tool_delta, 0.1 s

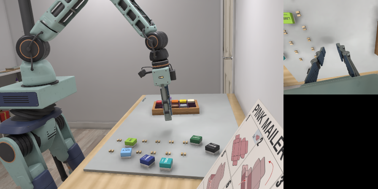R 80 309 907, 10 100 -1, 16 0 99, 44. Base. Camera 401, -2 24 97, 100 8 0

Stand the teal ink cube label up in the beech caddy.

R500439500500502504500 B500500500
